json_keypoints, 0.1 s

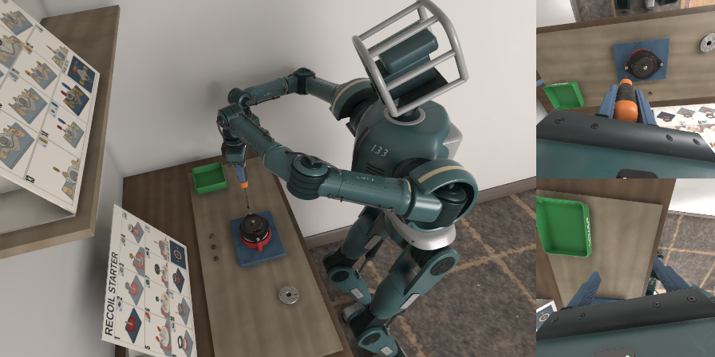R 403 -398 161, 1 -1 -100, -94 -33 0, 92. L 456 -150 254, -1 0 -100, 32 95 0, 29. Base. Camera 523 754 1030, -12 -74 -67, -97 24 -10
{"right": {"points": [402.6, -397.9, 281.2, 456.4, -380.0, 161.5, 350.4, -417.0, 160.9]}, "left": {"points": [457.0, -150.5, 373.9, 464.1, -127.2, 253.9, 448.3, -173.6, 254.0]}, "base": [0.0, 0.0, 0.000]}

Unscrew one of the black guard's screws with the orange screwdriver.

{"right": {"points": [402.7, -397.7, 281.2, 456.5, -379.8, 161.5, 350.5, -416.8, 160.9]}, "left": {"points": [458.0, -148.1, 359.9, 458.3, -139.6, 239.7, 453.1, -159.4, 240.1]}}
